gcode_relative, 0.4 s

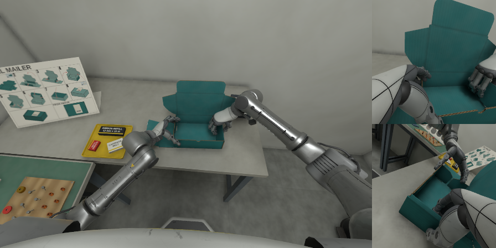R 587 -140 36, 0 -6 -100, -8 100 -6, 18, tips 16 36 132, 25 71 134, 7 71 134, -11 69 130. L 541 64 66, 12 -70 -71, -99 -9 -8, 104, tips 11 -3 136, 25 -128 125, 8 -129 125, -12 -130 121. Base. Head 3 53. Camera 126 5 709, 59 3 -80, 6 -100 0

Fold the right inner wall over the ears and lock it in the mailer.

T1 G91 G1 X0.0 Y-0.2 Z-0.8 A-0.2 B0.0 C0.2 S1.1
T1 M100 (thumb) -0.5 4.9 -1.3
T1 M100 (index) 0.0 -3.8 -1.0
T1 M100 (middle) 0.1 -1.2 -0.2
T1 M100 (ring) 0.0 -2.6 -0.3
T2 G91 G1 X0.0 Y0.0 Z0.0 A0.0 B0.0 C0.0 S93.7
